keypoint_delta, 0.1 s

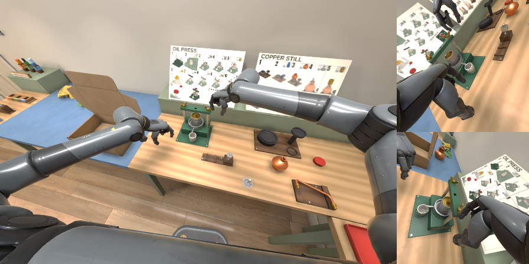R 99 441 528, 1 100 1, -64 -1 77, 25, tips 17 16 124, 26 72 125, 6 43 75, -13 40 67. L -174 526 410, 1 100 0, -72 1 -69, 41, tips 16 -7 123, 27 -85 125, 6 -44 75, -13 -41 66. Base. Camera 649, 0 76 65, 100 0 0

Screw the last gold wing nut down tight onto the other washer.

R498500501503501496497501503t500500500i501510500m500500500r500500500 L499501501497499496504499502t500500500i500500500m500500500r500500500 B500500500
